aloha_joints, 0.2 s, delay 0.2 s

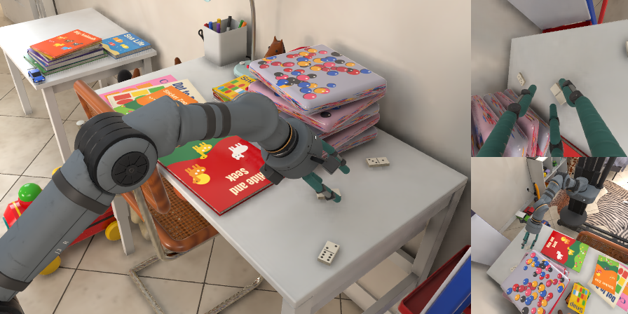R joints 10 -11 47 58 -20 38 -145, 879 -47 43, 66 -9 -74, -48 -81 -34, 58. Torso joints 465. Base. Camera 306 -511 653, 46 65 -61, 82 -57 0
[0.178, -0.195, 0.824, 1.019, -0.356, 0.671, -2.524, 0.46, 0.465, 0.000, 0.000, 0.000]

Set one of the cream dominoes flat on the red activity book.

[0.153, -0.184, 0.830, 1.011, -0.393, 0.717, -2.495, 0.46, 0.465, 0.000, 0.000, 0.000]
